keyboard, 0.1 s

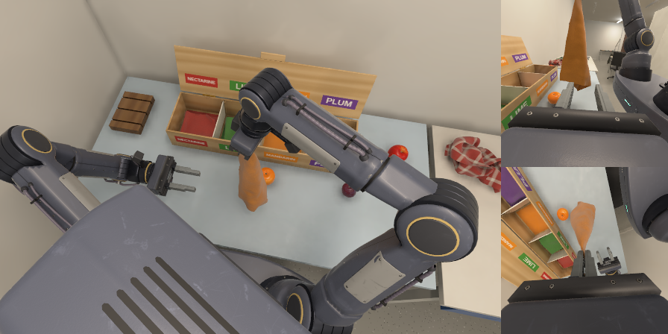R -8 619 342, -15 99 9, -50 0 -86, 2. L -166 814 343, 98 0 -19, -19 0 -98, 40. Base. Camera 1003, 0 90 43, 100 0 0

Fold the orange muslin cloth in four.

R> s1 q4 x2
